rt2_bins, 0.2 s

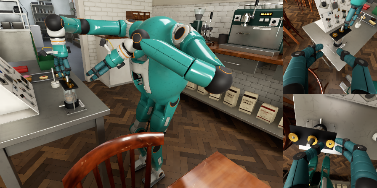R 530 -55 1003, -1 0 -100, 22 -98 0, 27, tips 0 -23 146, 12 21 146, -12 21 146. L 456 150 1055, 58 -55 -60, -68 -73 1, 34, tips 0 26 146, 12 -25 147, -12 -25 147. Base. Camera 672 770 1268, -54 -72 -43, -81 59 3

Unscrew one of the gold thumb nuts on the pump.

0 129 128 129 128 128 36 201 128 128 128 128 128 128 128 129 129 128 128 128 128 128 128 186 128 128 128 128 128 128 128 128 128 128 128 128
